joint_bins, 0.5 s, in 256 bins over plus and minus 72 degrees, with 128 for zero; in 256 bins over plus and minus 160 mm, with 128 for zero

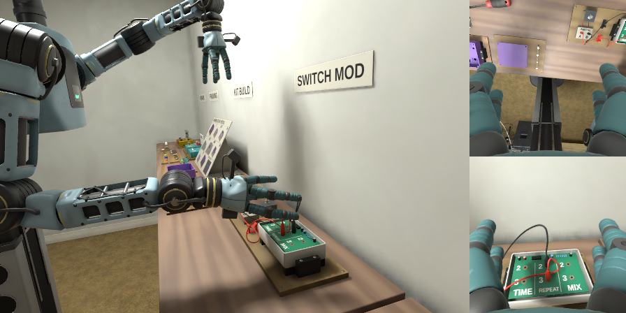R joints -19 4 16 111 19 -14 78, 518 -376 153, 97 -18 -19, -18 -98 0, 112, tips 19 -67 131, 19 66 131, -19 66 131, -19 -66 131. L joints 119 2 -102 55 -60 98 -38, 520 -5 435, 0 0 -100, 0 -100 0, 112, tips 19 66 131, 19 -66 131, -19 -66 131, -19 66 131. Torso joints 825. Base. Camera 235 -852 361, 35 91 -21, 92 -37 -7

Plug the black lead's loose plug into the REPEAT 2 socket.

103 122 132 160 130 121 129 255 128 128 128 128 128 128 128 128 128 128 128 128 128 128 128 127 128 128 128 255 128 128 128 128 128 128 128 128 128 128 128 128 128 128 128 128
